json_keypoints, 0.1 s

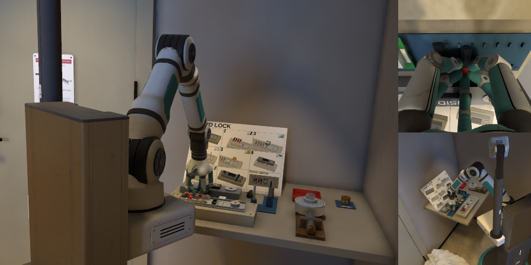R 559 281 20, 11 7 -99, 39 92 11, 11, tips 0 -18 144, 17 -2 144, 8 9 141, -6 9 140, -10 -4 140. Base. Camera -437 -701 528, 70 69 -19, 71 -70 5
{"arm": {"points": [545.2, 272.3, 139.3, 552.5, 266.6, 18.6, 564.7, 295.4, 22.1], "thumb": [0.0, -18.1, 144.3], "index": [17.0, -1.6, 143.7], "middle": [7.6, 9.4, 141.3], "ring": [-6.4, 8.9, 140.5], "little": [-10.0, -4.4, 140.2]}, "base": [0.0, 0.0, 0.000]}

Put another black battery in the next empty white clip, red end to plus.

{"arm": {"points": [545.4, 272.7, 140.3, 553.7, 271.4, 20.2, 561.5, 289.7, 22.2], "thumb": [0.0, -11.1, 140.8], "index": [5.0, -9.6, 138.7], "middle": [3.6, 5.4, 138.2], "ring": [-4.5, 6.9, 139.4], "little": [-6.2, -1.2, 137.9]}, "base": [0.1, -0.1, 0.000]}
